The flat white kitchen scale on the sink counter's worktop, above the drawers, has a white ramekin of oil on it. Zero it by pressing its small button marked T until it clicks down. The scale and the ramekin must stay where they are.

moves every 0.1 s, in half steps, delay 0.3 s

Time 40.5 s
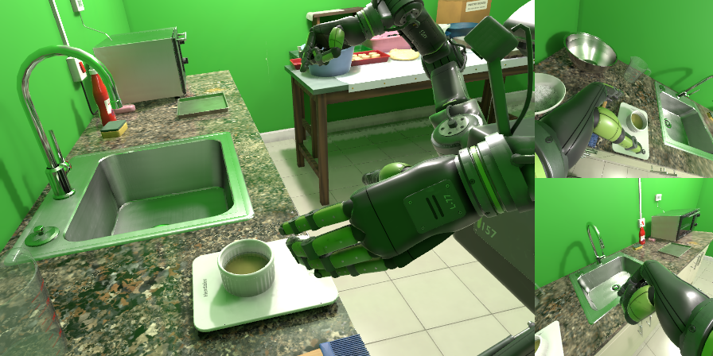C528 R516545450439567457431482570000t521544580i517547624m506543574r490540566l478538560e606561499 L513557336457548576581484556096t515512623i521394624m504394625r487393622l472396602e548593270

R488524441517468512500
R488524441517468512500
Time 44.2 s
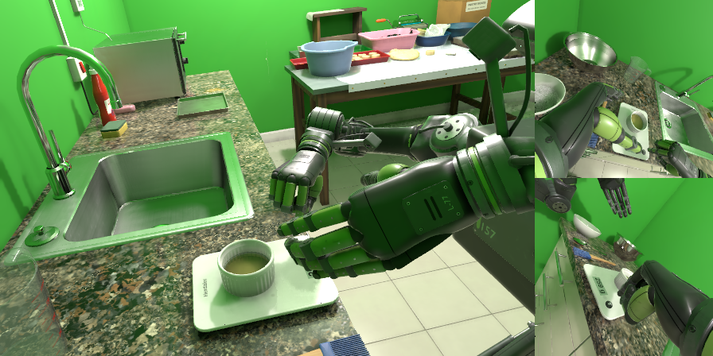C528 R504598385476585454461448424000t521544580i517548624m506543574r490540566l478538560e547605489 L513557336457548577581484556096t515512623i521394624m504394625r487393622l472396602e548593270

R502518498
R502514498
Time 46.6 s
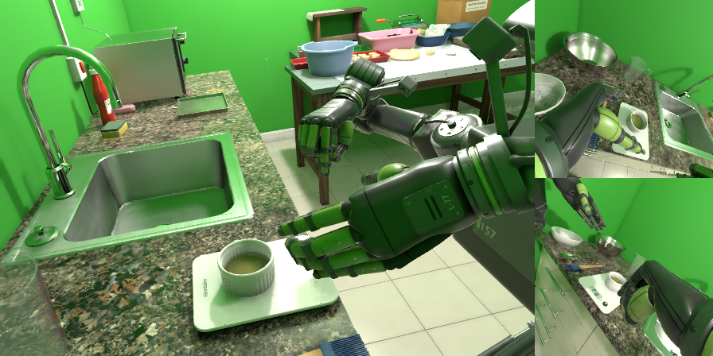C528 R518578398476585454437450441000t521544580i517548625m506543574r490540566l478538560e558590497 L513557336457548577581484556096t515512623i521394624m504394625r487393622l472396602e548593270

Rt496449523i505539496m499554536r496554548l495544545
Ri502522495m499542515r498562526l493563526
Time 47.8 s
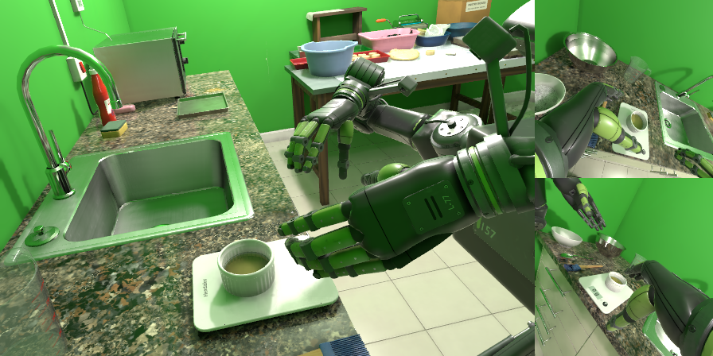C528 R518578398476585454437450441096t515487623i521606624m504606625r487607621l472602604e558590497 L513557336457548577581484556096t515512623i521394624m504394625r487393622l472396602e548593270

hold
hold
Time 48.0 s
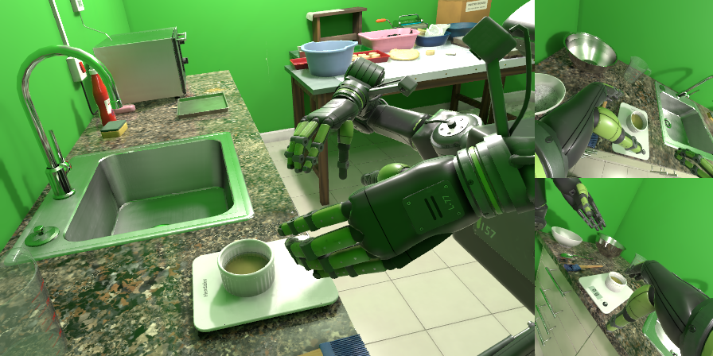C528 R518578398476585454437450441096t515488623i521606624m504606625r487607621l472602604e558590497 L513557336457548577581484556096t515512623i521394624m504394625r487393622l472396602e548593270

hold
hold
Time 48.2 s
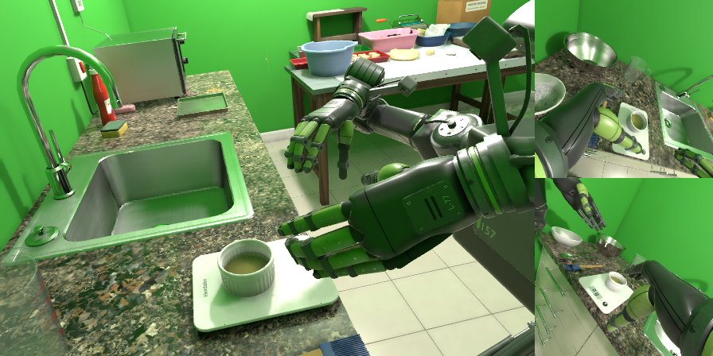C528 R518578398476585454437450441096t515488623i521606624m504606625r487607621l472602604e558590497 L513557336457548577581484556096t515512623i521394624m504394625r487393622l472396602e548593270

done
